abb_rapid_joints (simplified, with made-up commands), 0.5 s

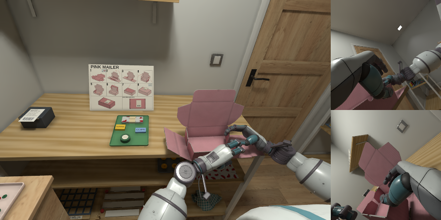R joints 41 41 -33 100 138 -28 -15, 675 -66 90, -10 99 -6, 98 11 19, 36, tips 21 30 153, 30 86 155, 5 86 155. L joints 24 30 -23 121 112 -31 -80, 548 -28 94, 41 -79 -45, -14 44 -89, 56, tips 21 -19 153, 30 -96 155, 6 -96 155. Torso joints 469. Base. Camera 90 338 649, 82 -9 -56, -7 -100 6
T_ROB_R: MoveAbsJ [40.9,40.9,-33.1,100.2,138.3,-28.2,-14.6], v10, fine, tool0;
T_ROB_R: g_MoveTo 36.3;
T_ROB_R: Set_thumb [20.9,29.7,153.2];
T_ROB_R: Set_index [29.9,86.5,154.8];
T_ROB_R: Set_middle [5.4,86.3,155.4];
T_ROB_L: MoveAbsJ [24.3,30.1,-23.1,120.7,111.7,-30.6,-79.9], v10, fine, tool0;
T_ROB_L: g_MoveTo 56.0;
T_ROB_L: Set_thumb [21.4,-19.3,153.4];
T_ROB_L: Set_index [30.0,-95.6,154.9];
T_ROB_L: Set_middle [6.1,-95.8,154.6];
Set_torso [469.2];
Set_base [0.0,0.0,0.0];

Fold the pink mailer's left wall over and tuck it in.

T_ROB_R: MoveAbsJ [40.4,40.2,-32.6,99.6,138.6,-28.8,-15.3], v10, fine, tool0;
T_ROB_R: g_MoveTo 39.4;
T_ROB_R: Set_thumb [15.6,26.5,153.0];
T_ROB_R: Set_index [29.9,86.6,154.8];
T_ROB_R: Set_middle [5.3,86.2,154.3];
T_ROB_L: MoveAbsJ [18.8,41.7,-11.7,120.9,122.4,-40.1,-78.3], v300, fine, tool0;
T_ROB_L: g_MoveTo 50.1;
T_ROB_L: Set_thumb [21.5,-21.4,153.3];
T_ROB_L: Set_index [30.0,-92.6,154.8];
T_ROB_L: Set_middle [6.1,-92.4,154.1];
Set_base [0.2,-0.1,0.0];
